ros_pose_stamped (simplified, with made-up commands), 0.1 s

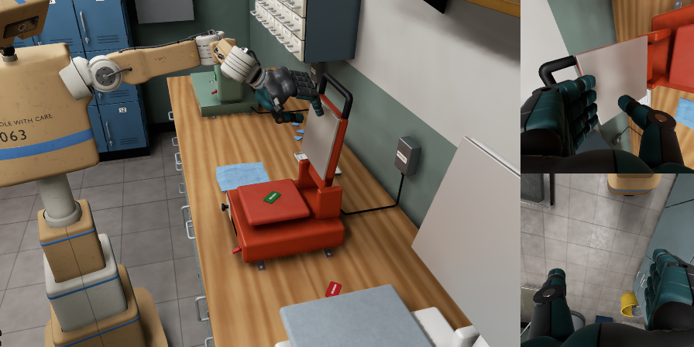R 662 -241 214, 0 0 -100, 0 100 0, 156, tips 0 -96 181, 43 93 184, 14 93 184, -14 93 184, -43 93 184. L 408 757 463, 4 78 -63, -32 -58 -75, 40, tips 0 35 180, 43 -31 184, 14 -31 184, -14 -31 184, -43 -31 184. Camera 1400 131 1002, -75 36 -55, 44 90 -1
right_pose: {position: {x: 0.6615, y: -0.2414, z: 0.2137}, orientation: {x: 0.000, y: -1.000, z: 0.002, w: 0.001}}
right_gripper: {position: 0.1564}
right_thumb: {thumb_x: 0.0000, thumb_y: -0.0958, thumb_z: 0.1806}
right_index: {index_x: 0.0427, index_y: 0.0929, index_z: 0.1837}
right_middle: {middle_x: 0.0142, middle_y: 0.0929, middle_z: 0.1837}
right_ring: {ring_x: -0.0142, ring_y: 0.0929, ring_z: 0.1837}
right_little: {little_x: -0.0427, little_y: 0.0929, little_z: 0.1837}
left_pose: {position: {x: 0.4084, y: 0.7569, z: 0.4634}, orientation: {x: -0.888, y: 0.155, z: 0.050, w: 0.429}}
left_gripper: {position: 0.0401}
left_thumb: {thumb_x: 0.0000, thumb_y: 0.0346, thumb_z: 0.1804}
left_index: {index_x: 0.0427, index_y: -0.0313, index_z: 0.1837}
left_middle: {middle_x: 0.0142, middle_y: -0.0313, middle_z: 0.1837}
left_ring: {ring_x: -0.0142, ring_y: -0.0313, ring_z: 0.1837}
left_little: {little_x: -0.0427, little_y: -0.0313, little_z: 0.1837}

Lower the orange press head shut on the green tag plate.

right_pose: {position: {x: 0.6618, y: -0.2412, z: 0.2136}, orientation: {x: 0.000, y: -1.000, z: 0.001, w: 0.001}}
left_pose: {position: {x: 0.4113, y: 0.7800, z: 0.5085}, orientation: {x: -0.847, y: 0.089, z: 0.023, w: 0.524}}
left_gripper: {position: 0.0410}
left_thumb: {thumb_x: 0.0000, thumb_y: 0.0351, thumb_z: 0.1805}
left_index: {index_x: 0.0427, index_y: -0.0309, index_z: 0.1833}
left_little: {little_x: -0.0427, little_y: -0.0309, little_z: 0.1833}
